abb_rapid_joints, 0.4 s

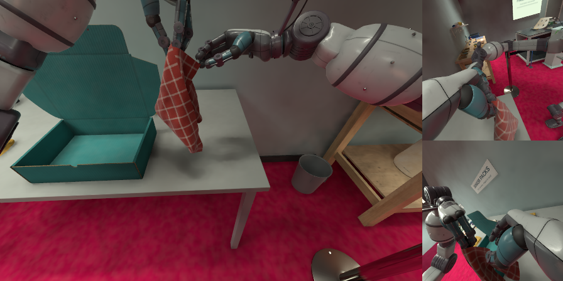R joints 115 55 -70 105 133 -39 34, 713 -38 357, -40 86 -31, 91 42 -1, 25, tips 21 36 153, 30 82 154, 6 81 154. L joints 117 28 -45 88 112 -102 -11, 678 44 392, -30 -3 -95, -8 100 0, 0, tips 18 -52 153, 31 -64 155, 7 -61 153. Torso joints 335. Base. Head -5 42. Camera 248 -7 492, 74 -7 -67, -9 -100 0
T_ROB_R: MoveAbsJ [114.7,55.0,-70.0,105.0,133.3,-39.2,33.8], vmax, fine, tool0;
T_ROB_R: g_MoveTo 24.9;
T_ROB_R: Set_thumb [21.4,36.2,152.6];
T_ROB_R: Set_index [29.6,81.6,154.2];
T_ROB_R: Set_middle [5.8,81.4,154.0];
T_ROB_L: MoveAbsJ [116.5,28.2,-44.9,87.6,112.3,-102.1,-11.0], vmax, fine, tool0;
T_ROB_L: g_MoveTo 0.0;
T_ROB_L: Set_thumb [18.1,-51.7,153.2];
T_ROB_L: Set_index [30.7,-64.4,155.5];
T_ROB_L: Set_middle [6.6,-60.9,153.2];
Set_torso [335.5];
Set_base [0.0,0.0,0.0];
Set_head [-5.1,42.1];

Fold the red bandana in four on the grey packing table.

T_ROB_R: MoveAbsJ [114.9,54.3,-71.5,108.0,130.1,-35.7,37.1], vmax, fine, tool0;
T_ROB_R: g_MoveTo 22.8;
T_ROB_R: Set_thumb [21.4,35.6,154.0];
T_ROB_R: Set_index [29.6,81.2,154.5];
T_ROB_R: Set_middle [5.8,80.9,154.2];
T_ROB_L: Set_thumb [24.4,-80.9,140.8];
T_ROB_L: Set_index [28.4,-42.0,145.6];
T_ROB_L: Set_middle [6.9,-53.5,149.1];
Set_head [-5.2,41.9];
